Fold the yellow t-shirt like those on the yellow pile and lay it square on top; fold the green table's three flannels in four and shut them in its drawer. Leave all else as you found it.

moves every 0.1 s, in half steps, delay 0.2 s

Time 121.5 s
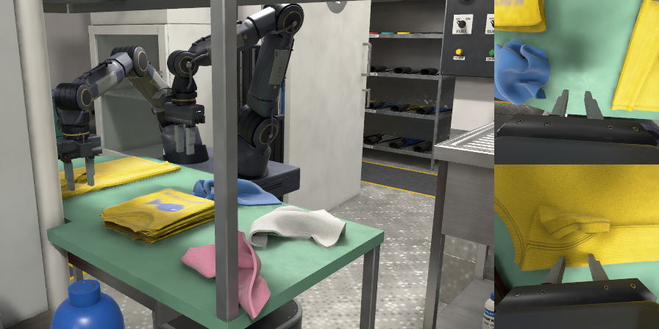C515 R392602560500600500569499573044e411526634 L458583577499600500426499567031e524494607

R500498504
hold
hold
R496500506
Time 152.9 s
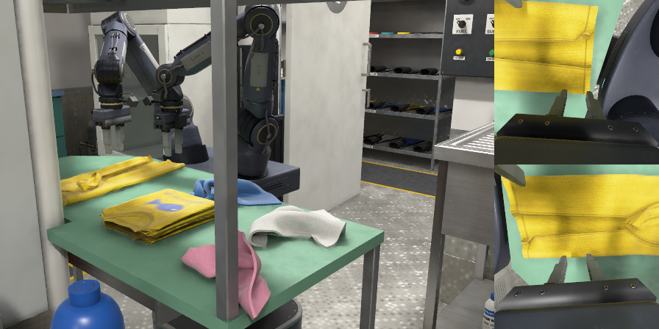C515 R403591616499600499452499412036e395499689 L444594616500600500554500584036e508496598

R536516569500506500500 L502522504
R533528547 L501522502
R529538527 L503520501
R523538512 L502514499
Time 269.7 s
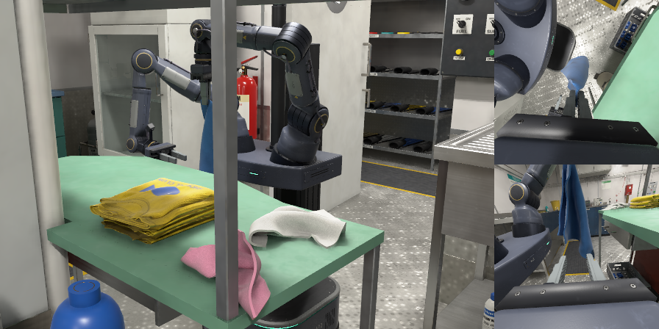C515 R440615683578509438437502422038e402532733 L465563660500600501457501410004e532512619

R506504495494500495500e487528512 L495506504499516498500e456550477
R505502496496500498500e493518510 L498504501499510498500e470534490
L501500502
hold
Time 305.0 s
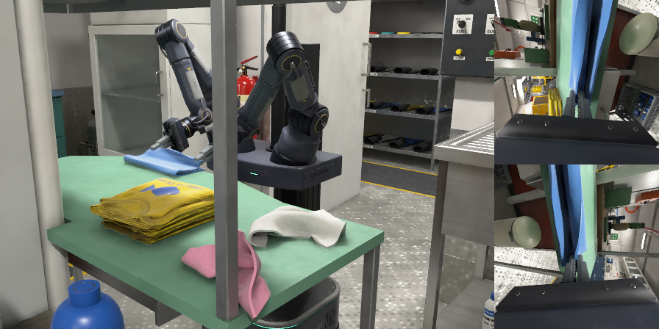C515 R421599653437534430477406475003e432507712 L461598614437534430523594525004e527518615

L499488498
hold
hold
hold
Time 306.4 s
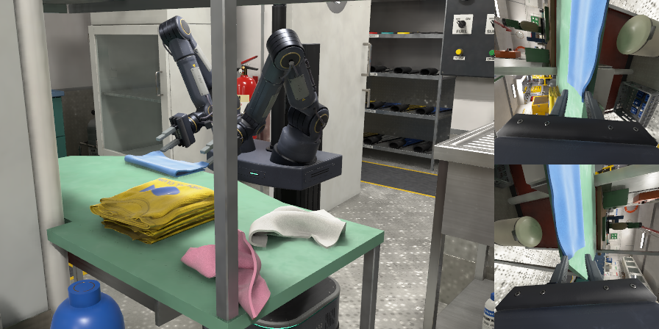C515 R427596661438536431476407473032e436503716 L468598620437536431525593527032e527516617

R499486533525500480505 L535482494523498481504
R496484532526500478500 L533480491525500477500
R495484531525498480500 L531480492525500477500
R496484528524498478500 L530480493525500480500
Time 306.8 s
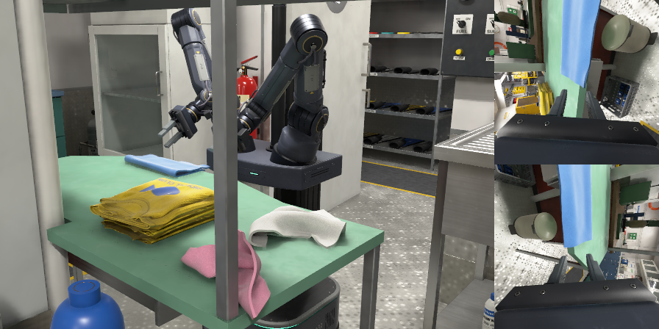C515 R427594667443553437465415460037e443496736 L475595620444553436535585539036e544507623

R496484525522500479503 L528480494523500481504
R496484525520500480500 L530480493523500481500
R495484524521500482500 L529480492521500482500
R490482524523500481500 L528480484521500482500
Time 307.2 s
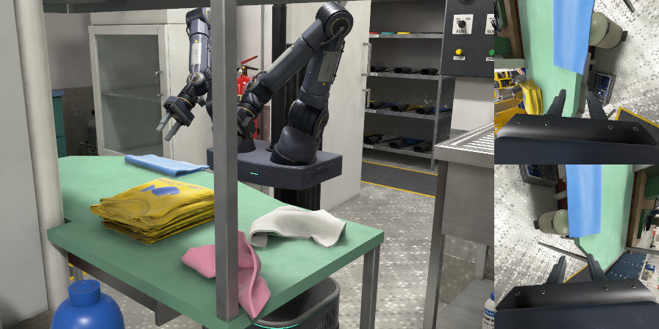C515 R426590673453571448453430447040e453494759 L482591618454571447547570553040e564497642

R484482526525500480500 L530478476523500481500
R480478524524500478500 L529476472524502478500
R479476525525500477500 L531476468525504477500
R479476525525502477503 L532478469526504478503
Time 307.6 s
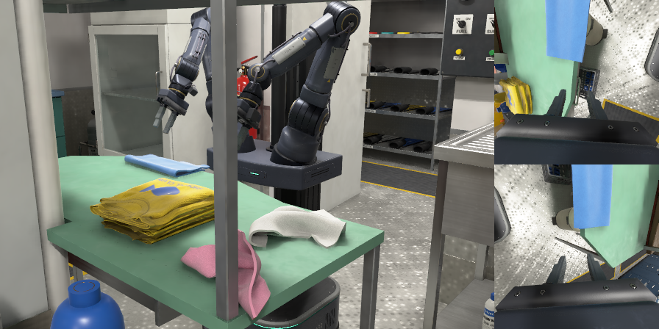C515 R422585679466586463442450436040e458495767 L488585612467586462557551565040e572495654

R480476524525502480500 L532476472525502480500
R484480522520500483500 L527478476520502480500
R487482519517500485500 L522482479517502485500
R487484517513502488500 L520486483513502488500
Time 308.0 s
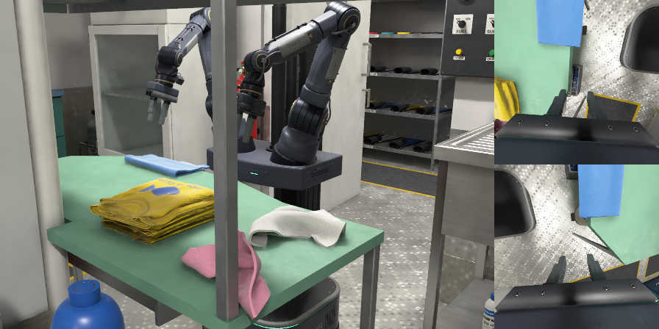C515 R418580684481596478435471430040e456495764 L495580606480596479565529570041e571495651

R491488511510502490500 L516488488510502490500
R494492509508500494500 L510492493507500493500
R497496507503500498500 L505496496
hold
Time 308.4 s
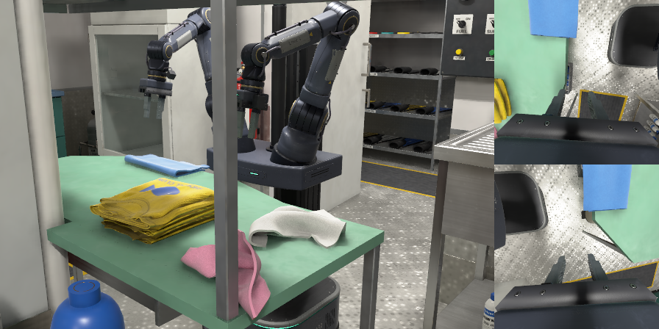C515 R416578686488598486433482428043e455495762 L498578603487598487567518572043e570496648

hold
hold
L501498502 B502502500
B507509500
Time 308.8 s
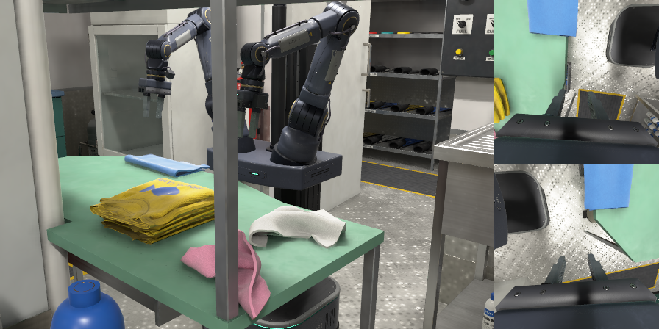C515 R416578687488598487433482428043e455495761 L498578602488599488567517572043e570496647

B516520500
B524530500
B531538500
B535543499
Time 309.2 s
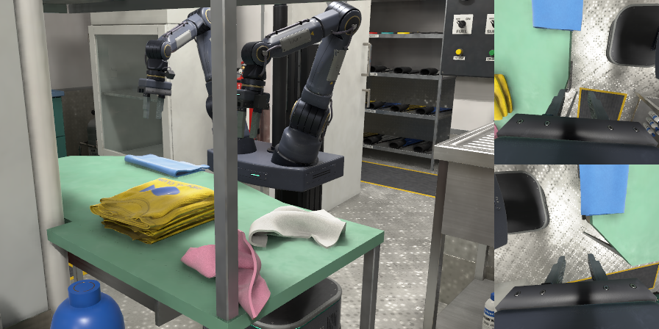C515 R417578680488598486433482428043e456495756 L499577596488598487567518572043e571496641

B537545499
B537546500
B534542500
B529536500
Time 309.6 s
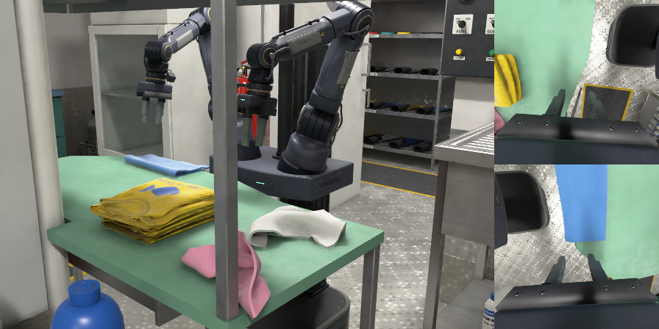C515 R421578652488598487433482428043e461495726 L503578567488598487567517572043e575496612

R501498504 B522527500
B514518500
B505507500
B501509500
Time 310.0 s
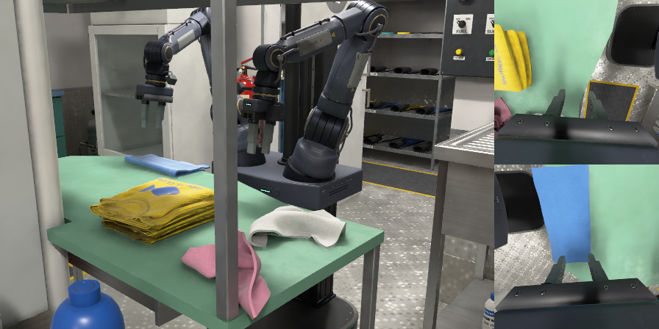C515 R424578635488598487433482428043e463495711 L506578551488599488567517572043e578496596

B500519499
B501533499
B501544500
B501553499
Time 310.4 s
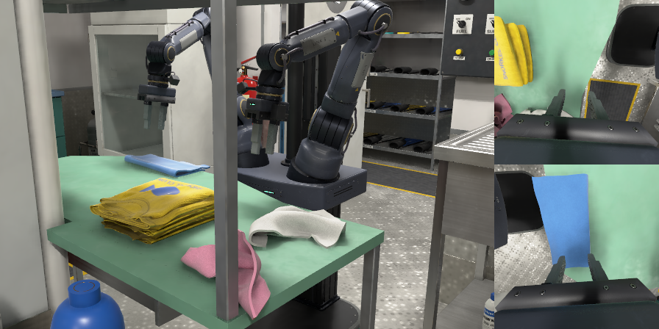C515 R428578633488598486432482429043e466495708 L510577548488598487568517572043e581496593

B501558499
B501562499
B501560499
B501556499
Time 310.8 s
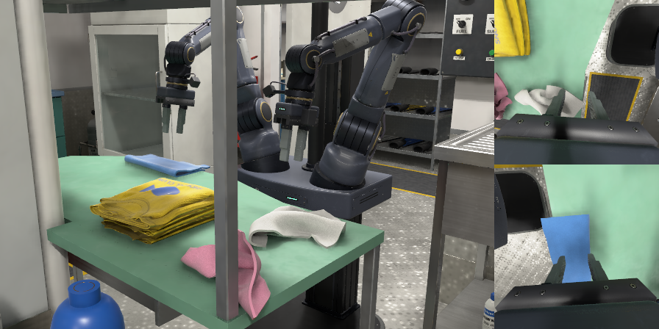C515 R446578616488598487432482429043e483495693 L527578532488598487568517572043e597496578

B501550499
B501541500
B501530500
B501516500
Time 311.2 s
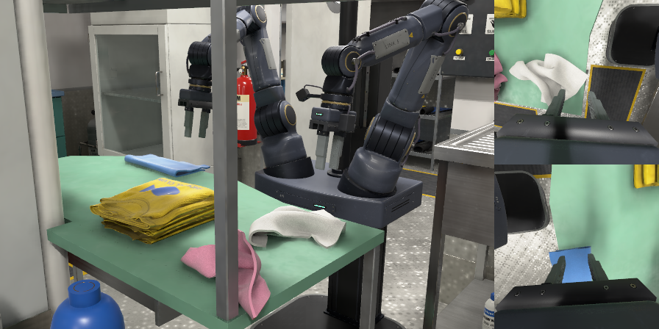C515 R465577598488598487432482429043e504495673 L546578514488598488568517571043e618496558

hold
hold
hold
hold
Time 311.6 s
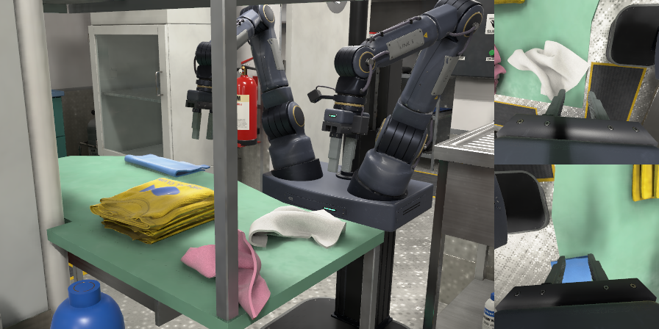C515 R467578596488598487432482429043e507495670 L548578511488598488568517571043e621496555

hold
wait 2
E507498
E527495
E552491
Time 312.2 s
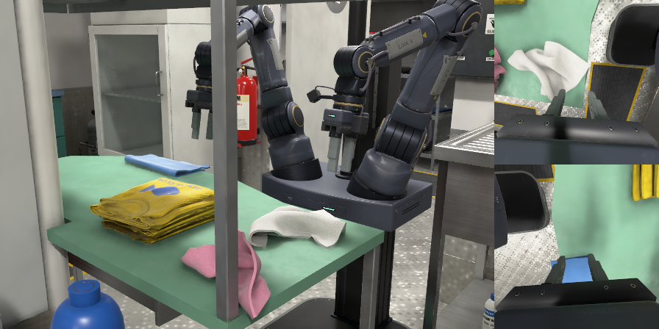C515 R467578596488598487432482429043e507495670 L549578511488598488568517571043e621496555

E566488
E558490
hold
hold
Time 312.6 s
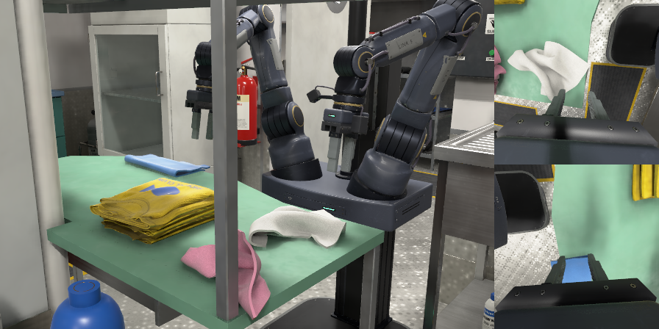C515 R467578596488598487432482429043e507495670 L549578511488598488568517571043e621496555

hold
hold
hold
hold
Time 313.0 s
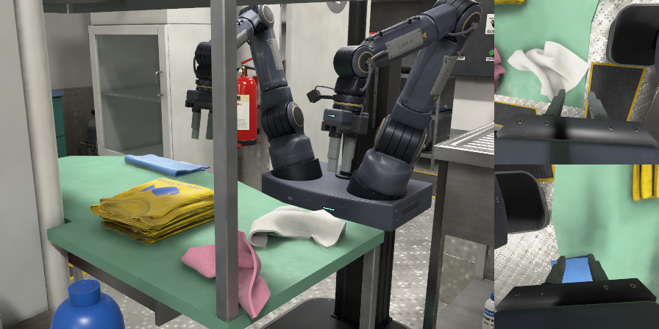C515 R467578596488598487432482429043e507495670 L549578511488598488568517571043e621496555

hold
R509500495 L501500496500504500500
R519500487500502500500 L500500489500510500500
R527502480502504499500 L498500484500514500500
R533502474502506499500 L499502479499516498500
R539502465499506498500 L498502477501520497500
